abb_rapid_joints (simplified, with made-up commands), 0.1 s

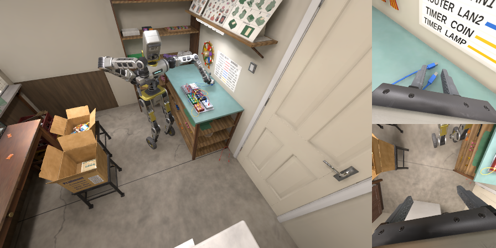R joints -15 135 39 98 -45 97 -147, 371 -283 1263, 0 0 -100, 0 100 0, 110. L joints 81 83 -136 74 -146 59 136, 238 764 855, -13 84 -53, 99 15 0, 37. Torso joints 460. Base. Camera 1193 -726 1882, -47 49 -73, 71 71 2
T_ROB_R: MoveAbsJ [-15.3,135.0,38.7,97.8,-44.7,97.1,-147.5], v10, fine, tool0;
T_ROB_R: g_MoveTo 110.0;
T_ROB_L: MoveAbsJ [80.8,82.5,-136.4,73.9,-145.8,59.5,136.3], v10, fine, tool0;
T_ROB_L: g_MoveTo 36.5;
Set_torso [460.5];
Set_base [0.0,0.0,0.0];

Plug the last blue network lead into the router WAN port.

T_ROB_L: MoveAbsJ [78.0,81.3,-135.1,72.9,-145.2,58.6,137.5], v150, fine, tool0;
